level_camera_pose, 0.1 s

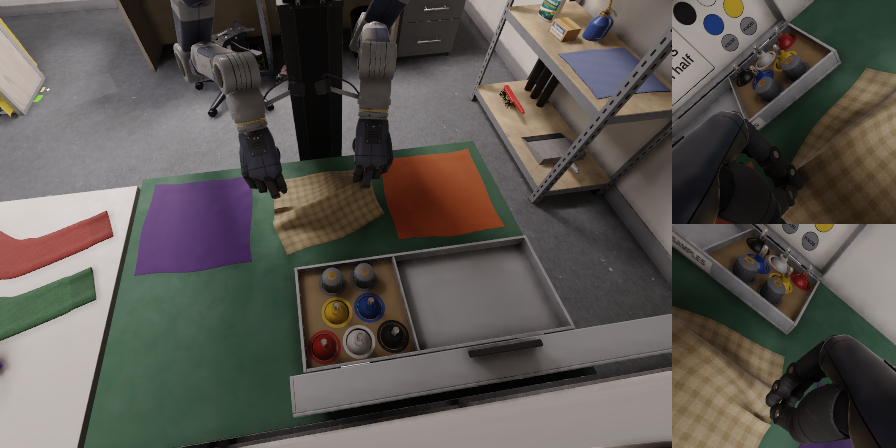R -130 555 445, 7 100 0, 23 -1 -97, 0, tips 14 43 124, 24 50 125, 6 52 125, -10 41 60, -21 41 55. L 47 555 468, -7 100 -2, -2 2 100, 0, tips 14 -40 121, 23 -43 123, 6 -51 123, -10 -43 56, -22 -42 51. Base. Camera 638, -1 84 54, 100 1 0
R467639361507600500523499403000t500500500i500500500m500500500r500500500l500500500 L512639367493600498498502600000t500500500i500500500m500500500r500500500l500500500 B500500500

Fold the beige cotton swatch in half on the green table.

Rt501503499i499498499m500498499l500499499 L512640367t504485493i496509495m499507496l501501501
